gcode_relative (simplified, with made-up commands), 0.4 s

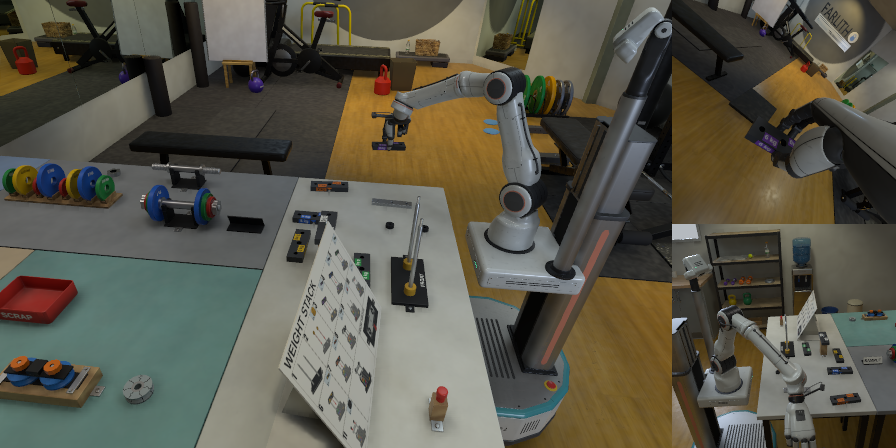R 482 -528 67, -2 -11 -99, 9 -99 10, 44, tips 28 58 176, 42 122 181, 9 124 179, -14 53 84, -30 54 77. Base. Camera 580 1228 807, 6 -83 -56, -100 -9 3

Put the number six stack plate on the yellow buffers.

G91 G1 X3.0 Y26.0 Z18.9 A0.3 B0.9 C1.5 S29.0
M100 (base) 0.0 -0.9 0.0
